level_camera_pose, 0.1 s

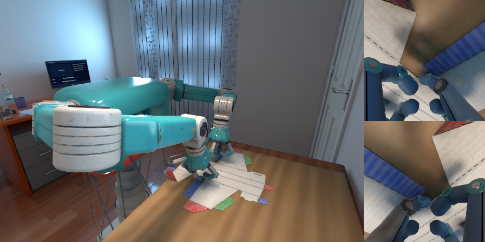R 53 402 532, 14 97 22, 51 -26 82, 3, tips 0 3 121, 19 0 91, 0 19 91, -19 0 91. L 124 399 645, -14 97 -22, 51 26 82, 5, tips 0 -1 123, 19 0 91, 0 -19 91, -19 0 91. Base. Camera 1220, -1 34 94, 100 3 0
R513600383514597522551474582003t500500500i500500500m500500500r500500500 L531600411486597478551526582005t500500500i500500500m500500500r500500500 B500500500

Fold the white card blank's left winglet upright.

R515601382514597522551474582007t500497502 L532600409486597478551526582006
